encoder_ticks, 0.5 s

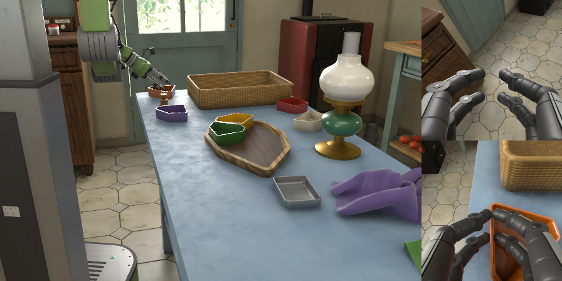R joints -16 -12 56 57 95 112 -49, 553 -260 41, 29 -69 -66, -92 -38 0, 0, tips 18 -7 147, 18 8 147, -18 10 147, -18 -9 147. L joints 28 19 40 62 67 -99 61, 708 364 200, 74 -27 -62, -51 -82 -25, 17, tips 18 16 147, 18 -17 147, -18 -17 147, -18 16 147. Torso joints 640. Base. Camera -1014 -644 444, 92 11 -38, 12 -99 -1
1871,1911,2687,2694,3129,3327,1487,0,18,-7,147,18,8,147,-18,10,147,-18,-9,147,2367,2267,2503,2748,2808,922,2747,17,18,16,147,18,-17,147,-18,-17,147,-18,16,147,640,0,0,2048

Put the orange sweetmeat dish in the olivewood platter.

1871,1896,2735,2706,3104,3370,1430,0,18,20,130,18,-29,121,-18,-27,122,-18,30,121,2367,2266,2504,2749,2808,921,2747,17,18,17,147,18,-16,147,-18,-17,147,-18,16,147,640,0,0,2048
